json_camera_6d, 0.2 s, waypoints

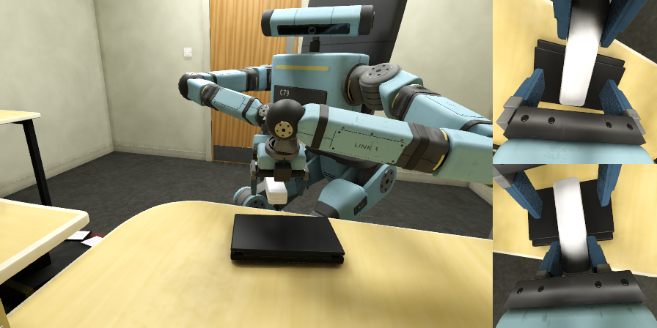R 66 26 721, 1 91 -41, -100 -1 -4, 42. L 69 51 641, -3 77 64, 100 1 4, 94. Camera 387, 3 -94 -33
{"right": {"position": [0.066, 0.026, 0.721], "rotation": [0.042, -0.410, -0.911, -0.999, -0.012, -0.041], "gripper": 0.042}, "left": {"position": [0.069, 0.051, 0.641], "rotation": [-0.020, -0.637, 0.771, 0.999, 0.013, 0.036], "gripper": 0.094}}

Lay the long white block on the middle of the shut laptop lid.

{"right": {"position": [0.071, 0.030, 0.712], "rotation": [0.043, -0.417, -0.908, -0.999, -0.013, -0.041], "gripper": 0.032}, "left": {"position": [0.069, 0.036, 0.617], "rotation": [-0.021, -0.636, 0.771, 0.999, 0.012, 0.037], "gripper": 0.094}}
